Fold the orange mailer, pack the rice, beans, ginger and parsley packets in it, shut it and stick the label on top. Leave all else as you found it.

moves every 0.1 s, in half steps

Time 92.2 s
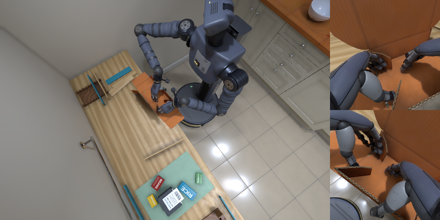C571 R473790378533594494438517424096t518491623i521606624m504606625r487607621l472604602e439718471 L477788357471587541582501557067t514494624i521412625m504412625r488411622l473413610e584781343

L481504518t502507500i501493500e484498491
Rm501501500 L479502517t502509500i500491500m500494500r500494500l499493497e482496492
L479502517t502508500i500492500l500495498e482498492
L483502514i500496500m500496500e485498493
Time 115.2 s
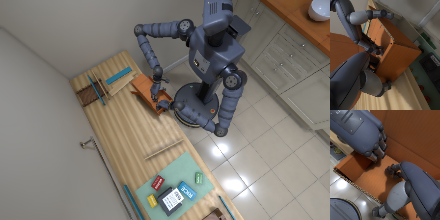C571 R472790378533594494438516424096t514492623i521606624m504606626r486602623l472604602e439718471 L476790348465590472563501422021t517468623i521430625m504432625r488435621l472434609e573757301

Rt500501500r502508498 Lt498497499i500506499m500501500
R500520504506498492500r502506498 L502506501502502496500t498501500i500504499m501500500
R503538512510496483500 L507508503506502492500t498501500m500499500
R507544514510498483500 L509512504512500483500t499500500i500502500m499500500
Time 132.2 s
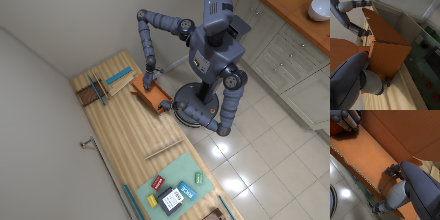C571 R454786402516598508445516418085t515499625i521598626m504600625r487597622l472598606e446707494 L476793348455583467561501421003t515464623i520446624m504446624r487447622l472447609e578759303

R459502538482508492500t500500499i500497500r500495500l500498501
R461502520479510493500t500498499i500498499m500495500r500496500l501496502 L502522496
R459500499477514492500t500502500i500497500m500495500r500494500
R459500479477514492500t500503500i500496500m500495500r500495500l500496502
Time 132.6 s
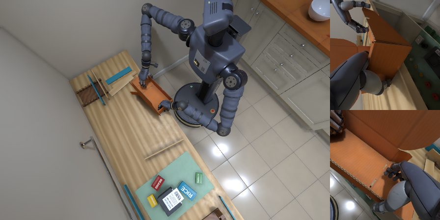C571 R445786406522597492440507421077t515500625i521593625m504593625r487591621l473593608e453706504 L476793348455583467561501421003t515464623i520446624m504446624r487447622l472447609e578759303

R463500466478514495500t500498500i500495500m500495500r500495500l500497501
R467500461483512494500m500495500l500496501
R469498466485506493500t500503500i500501500m501500500r500499500l500499500 L502520496
R470496493490498493500t501514501i500498500m500499500r500499500l499500500e494484495 L502518496
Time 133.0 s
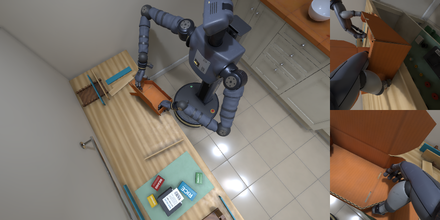C571 R439785399525594477434499425077t514496624i521589626m504588625r487587621l473586610e451708501 L477793348456583466562501421003t515464623i520445624m504446624r488447622l472447609e578759303

R472492523493492492500t501525501i500492501m500497500l499502499 L502514495
R470488537494490493500t502528499i500488500m500494499 L502512495
R476488538495488491500t501518499i500493500m500496499r500501500l500501500 L508508488501502498500
R490488528495488491500t501500500i500502500m500502500r500503500l500503499 L515506472501504498500
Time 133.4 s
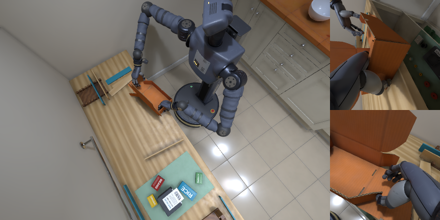C571 R433783406533591474439499421043t516523624i521579626m504584625r487586621l473585610e454704505 L477793347456583466561500421003t516463623i520444625m504446624r488447622l473448609e579758302

R507484510493488492500t499488501i500505500m500502501r500501500l499504499 L524504452500508500500
R529486489496492494500t499476500i500514500m500510501r500508500l500507498 L535504432500510500500
R543488473498496495500t499490499i500503499m500499500r500498500l499503499 L542504422500512500500
R547490469499496493500t500489499i500507499m500506500r500505500l500507497 L543504419500514500500
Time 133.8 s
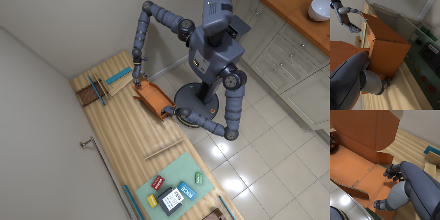C571 R438779404538588473444499417069t515505625i521590626m504590626r487591622l473590609e455704506 L484793335454583469556500417003t516463623i521445625m504445624r488447622l473448609e588748294

R548490467t500491499i500508499m500508499r500507500l500507497 L543504419501514498500
R546490466500498496500t500484499i500513500m500516500r500516500l499513494 L541504418501512498500t502473488m500506497r501505498
R542490471500498496500t500496500i500503500m500504500r500503500l499506498 L538506425500510500500
R531494479500498496500t500493499i500506499m500507500r500507500l499509496 L528508442496508498500
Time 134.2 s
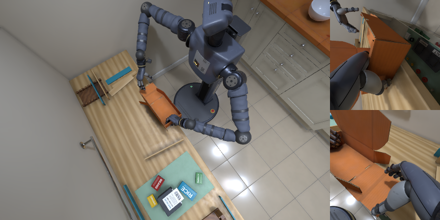C571 R448777398542587474446501416092t515493624i521600626m504601626r487602622l473597606e452703503 L492793319451583474548500412003t516463623i521444625m504445624r488447622l473448609e599734287

R521496488t500495499i500506499m500505500r500505500 L518512464494506495500
R510500493l500506497 L507518484491502491500
Rl500503498 L502520495491500491500
L502522495494500495500
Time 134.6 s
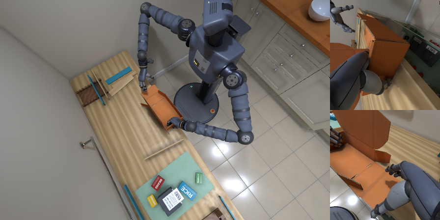C571 R451776396543586474446501416096t515488623i521606624m504606626r487606622l472603603e452703502 L494793315453583470545494411003t516464623i520444625m504446624r488448622l473448609e599732286

hold
hold
hold
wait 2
R496502494
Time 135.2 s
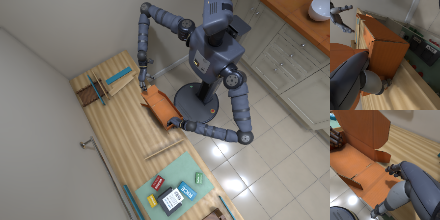C571 R451776396543586474446501416096t515488623i521606624m504606626r487606622l473602604e452703502 L494793315453583470545493411003t516464623i520444625m504446624r488449621l473448609e599732286

hold
hold
hold
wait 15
Re506514505
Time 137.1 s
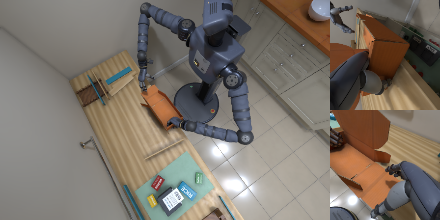C571 R451777396543586474446501416096t515488623i521606624m504606626r487606622l473602604e451703502 L494793315453583470545493411003t516464623i520444625m504446624r488449621l473448609e599732286

Re510526511
Re509526509
Re509524509
Re509522509
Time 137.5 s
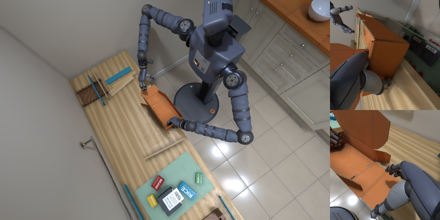C571 R451777396543586474446502416096t515488623i521606624m504606626r487606622l473602604e453709504 L494793315453583470545493411003t516464623i520444625m504446624r488449621l473448609e599732286

Re508520506
Re509522509
Re508522506
Re508520506
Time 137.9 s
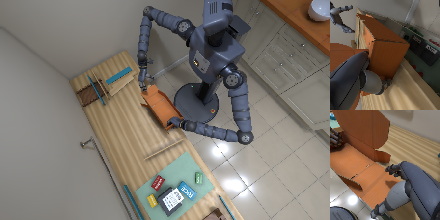C571 R451777396543586474446502416096t515488623i521606624m504606626r487606622l473602604e455713505 L494793315453583470545493411003t516464623i520444624m504446624r488449621l473448609e599732286

Re509522504
Re511526505
Re511526505
Re512528503
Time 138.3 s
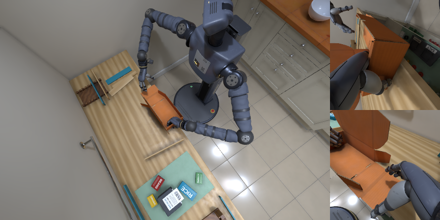C571 R451777396543586474446502416096t515488623i521606624m504606626r487606622l473602604e457719506 L494793315453583470545493411003t516464623i520444624m504446624r488449621l473448609e599732287

Re512528503
Re514532502
Re517538501
Re518540499
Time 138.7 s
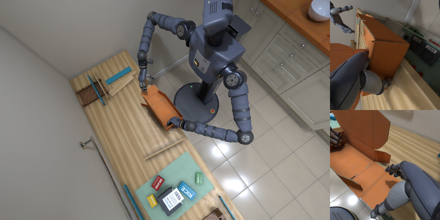C571 R451777396543586474446502416096t515488623i521606624m504606626r487606622l473602604e460726506 L494793315453583470545493411003t516464623i520444624m504446624r488449621l473448609e599732287

Re521546498
Re524550495
Re526554492
Re529560489
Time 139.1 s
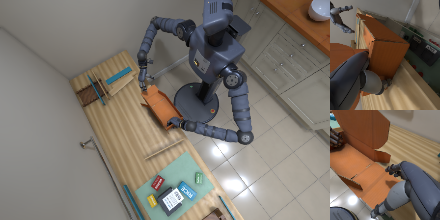C571 R451776396543586474446501416096t515488623i521606624m504606626r487606622l473602604e466736506 L494793315453583470545493411003t516464623i520444624m504446624r488449621l473448609e599732287

R500502496e534566483
Re530554483
hold
hold
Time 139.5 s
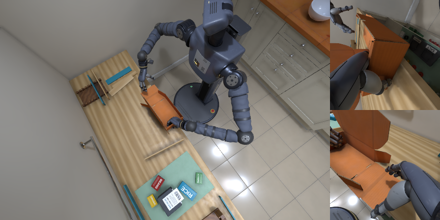C571 R451777396543586474446501416096t515488623i521606624m504606626r487606622l473602604e471747503 L494793315453583470545493411003t516464623i520444624m504446624r488449621l473448609e599732287

hold
hold
hold
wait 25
R472508465500498500500
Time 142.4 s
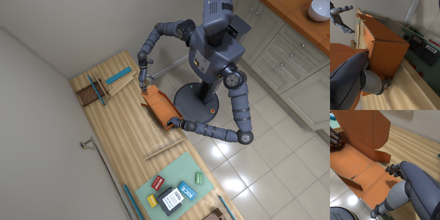C571 R450777395543586474446502416096t515488623i521606624m504606626r487606622l473602604e471746503 L494793315453583470545493411003t516464623i520444625m504446624r488449621l473448609e599732287

R447516432500494500500
R437518415500494500500
R439518416499494502500
R445518423499494502500
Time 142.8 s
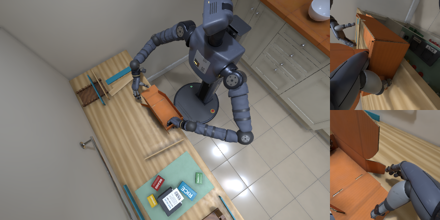C571 R437780378544586475450501413096t515488623i521606624m504606626r487606622l473602604e463754483 L494793315453583470545493411003t516464623i520444624m504446624r488449621l473448609e599732287

R455518429499494502500
R484518442499496502500
R512518459501496503500
R529516485501496503500
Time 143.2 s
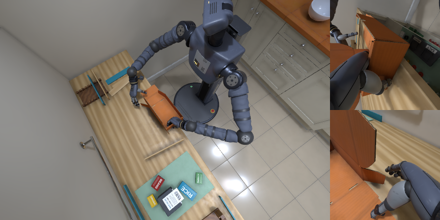C571 R436784368544587477454500411096t515488623i521606624m504606626r487606622l473602604e460757470 L494793315453583470545493411003t516464623i520444624m504446624r488449621l473448609e599732287

R534512507500494500500
R528508530500490500500
R521504542500488500500
R523502546500488500500
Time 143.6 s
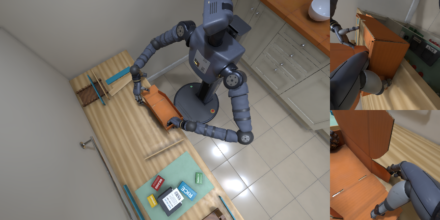C571 R442785375546587480461500408096t515488623i521606624m504606626r487606622l473602604e462757476 L494793315453583470545493411003t516464623i520444624m504446624r488449621l473448609e599732287

R529502542501488498500
R539502531501488498500
R546502521501492498500
R552502512
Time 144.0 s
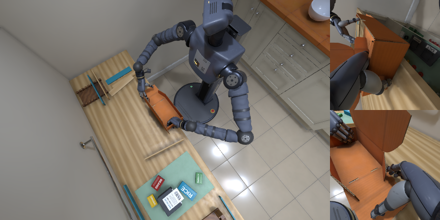C571 R450785382547587484467500406096t515488623i521606624m504606626r487606622l473602604e465756484 L494793315453583470545493411003t516464623i520444624m504446624r488449621l473448609e599732287

R551502503500502500500
R550502496500506500500
R546504495501512498500
R538504489501522498500
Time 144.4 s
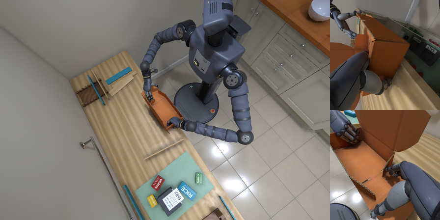C571 R462786382546587480460500408096t515488623i520606624m504606626r487606622l473602604e469757489 L494793315453583470545493411003t516464623i520444624m504446624r488449621l473448609e599732287

R529504480500530500500t500502501i501496502m500498500r500498500l499501500e534528502
R517504472500534500500i501495502
R505504465500536500500t500503501i501495501m500497500r500497500l500497502
R493506457500536500500t500506501i500497500m500496500r500496500l500498501
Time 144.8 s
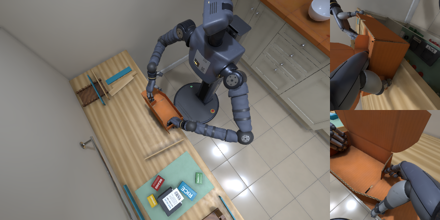C571 R465786376539587468437500422095t515490624i521599626m504603625r487603622l472600604e477764487 L494793315453583470545493411003t516464623i520444624m504446624r488449621l473448609e599732286

R490508454500534500500i500497500m500496500r500496500l500497502
R498508451503528499500t500499500m500496500r500496500l500498501
R510506449503520499500t501504501m500499500r500495500l500498501
R522504446500512500500t502517503i500495501m500497500r500495500l500498501
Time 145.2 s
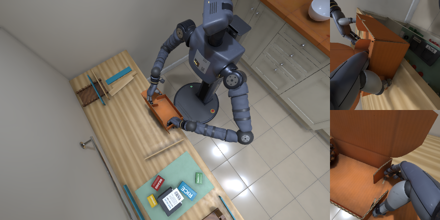C571 R465787366533587462424501435089t512493624i520596626m504599625r487597622l472597606e482772476 L494793315453583470545493411003t516464623i520444624m504446624r488449621l473448609e599732286

R532506444t504522503i500494501m500497500
R535504441t504513502i501497500m500498500r501500500l500501500
R534504445t503494499i501505499m500501500r500504500l500503499
R520502465t502483498i501509499m501504500r500505500l500504498
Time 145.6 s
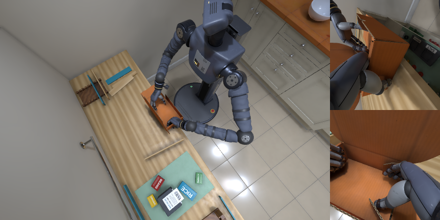C571 R472787355532586461423500436075t514505626i521594626m504597626r488598622l472598606e486776465 L494793315453583470545493411003t516464623i520444624m504446624r488449621l473448609e599732287

R506504487t501484498i500508499m500505500
Rt501487497i500504499
R499502497t500492498m500503500
Rt500494498m500503499
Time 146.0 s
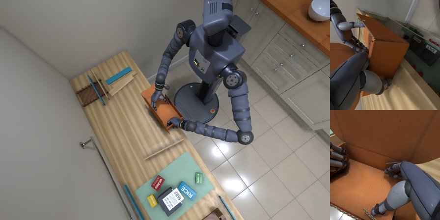C571 R473787355532586461423500436094t515491624i521600625m504600626r487600622l472600604e487777463 L494793315453583470545493411003t516464623i520444624m504446624r488449621l473448609e599732287

R496502500t500495499i500501500m500504499r500502500l500501500
R481500522i500501500
R465500543i500502500m500504499r500502500l500501499
R458500554m500504500
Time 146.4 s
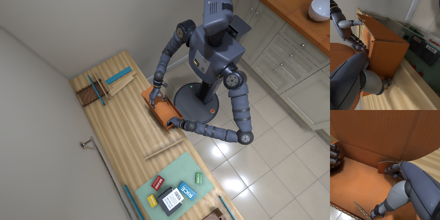C571 R468787361532587462423500436096t515488623i521602625m504603625r487602622l473599605e485775468 L494793315453583470545493411003t516464623i520444624m504446624r488449621l473448609e599732287

R457500555
R456498559499496497500t501500500m501500500
R455498561497492497500t500504501i500499500m500496500r500499500l499502499
R461498568493494497500t500509503i500498501m500498501
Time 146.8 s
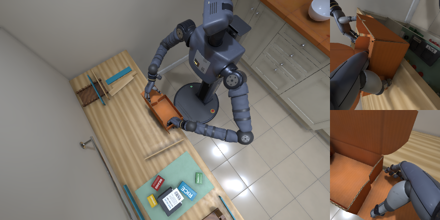C571 R460787373534586462425500434096t516489623i521602625m504604625r487602622l473598605e481768483 L494793315453583470545493411003t516464623i520444624m504446624r488449621l473448609e599732286

R470498576488498497500t499506501i500497500m500496500r500498500l499500500
R486498586484504497500t500507501i500498500m500498500r500497500
R497498591481510498500t500514502i500494501m500496500r500495500l500499500
R502502589479514497500t500503500i500496500m500495500l500499500
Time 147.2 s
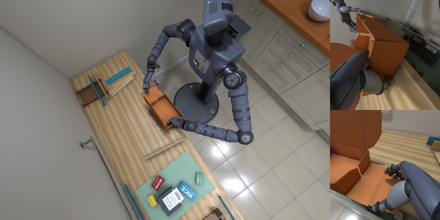C571 R456785394534579449423493437080t515503626i521597626m504599625r487598622l473595607e487756505 L494793315453583470545493411003t516464623i520444624m504446624r488449621l473448609e599732286

R505508586479516497500t500500499i500493500m500491500r500496500l500497501
R507516578478518499500i500499499m500495500r500496500l500498501
R510524570478520499500t500504499i500495499m500492500r500492500l499496501
R511532562478522501500t500509500i500492500m500495500r500490500l499497500
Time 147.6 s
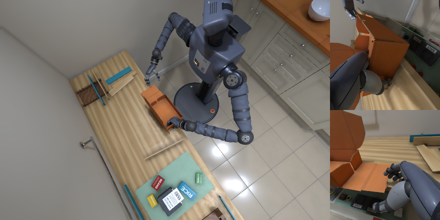C571 R457788409528570434416485449075t515501625i521592625m504592625r488592622l473590609e499741522 L494793315453583470545493411003t516464623i520444624m504446624r488449621l473448609e599732286

R509536552481524503500t500504500i500495500m500495500r500496500
R504524530488516501500t500504500i500496500m500495500r500496500l500499500
R500510509t500505500i500497500m500498500
Rt500516499i500492500m500496500
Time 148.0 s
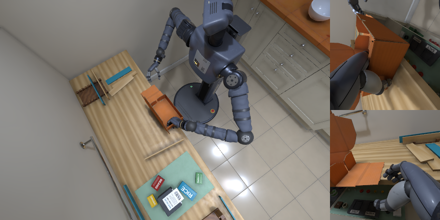C571 R458792416519563425411479460059t515510625i521584625m504585625r488585622l472587609e502734526 L494793315453583470545493411003t516464623i520444624m504446624r488449621l473448609e599732286

Rt500503500i500498500m500498500
R500506496t500496500i500502500m500499500
R504534495
R507562494
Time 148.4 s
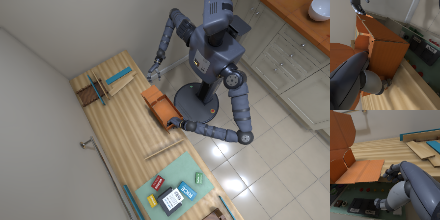C571 R459797416519563425411479460059t515510625i521584626m504584625r488585622l472587609e501735526 L494793315453583470545493411003t516464623i520444624m504446624r488449621l473448609e599732287

R510562487
R517548477
R524522467
R526496461502498501500
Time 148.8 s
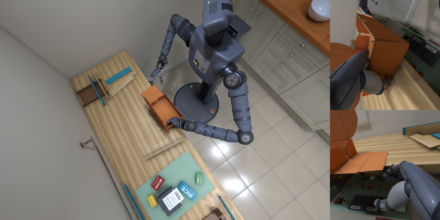C571 R463805412519563425411479460059t515509625i521584626m504584625r488585622l472587609e503744522 L494793315453583470545493411003t516464623i520444624m504446624r488449621l473448609e599732287

R516466470505492502500
R503444484508484506500
R496440489511476509500
R492446488510470511500i501500500
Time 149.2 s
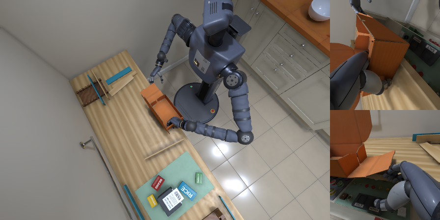C571 R465795408524568431417478449059t515509625i520584626m504584625r488585622l472587609e505744522 L494793315453583470545493411003t516464623i520444624m504446624r488449621l473448609e599732286

R490454484510466511500
R490464482509466509500
R494476484506476505500
R496488489503486503500
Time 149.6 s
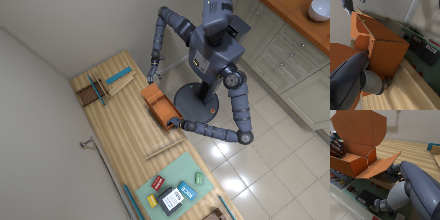C571 R464787405534574442432476430059t515509625i521584626m504584625r488585622l472587609e480727521 L494793315453583470545493411003t516464623i520444624m504446624r488449621l473448609e599732287

R497492492501490503500
R494494495504492502500
R496494489504490502500e463466481
R499492487501490503500e463470481
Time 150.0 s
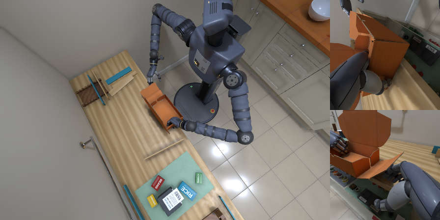C571 R463786404536576446438476425059t515509625i521584626m504584625r488585622l472587609e470718518 L494793315453583470545493411003t516464623i520444624m504446624r488449621l473448609e599732287

R496492494503492503500e470470484
R494494499504492502500e477468488
R495494496503492503500
R498494490501490503500i500501499
